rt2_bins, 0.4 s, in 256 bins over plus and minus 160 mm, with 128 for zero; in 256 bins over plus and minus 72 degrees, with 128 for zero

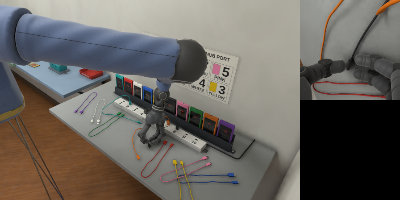R 606 -353 870, -34 -5 -94, 93 -14 -33, 15, tips 0 -19 159, 15 18 160, -15 18 160. Base. Camera 39 -950 1661, 58 61 -54, 73 -69 1

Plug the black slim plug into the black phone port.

0 128 128 130 128 127 128 224 128 129 128 128 128 128 128 127 128 128 128 128
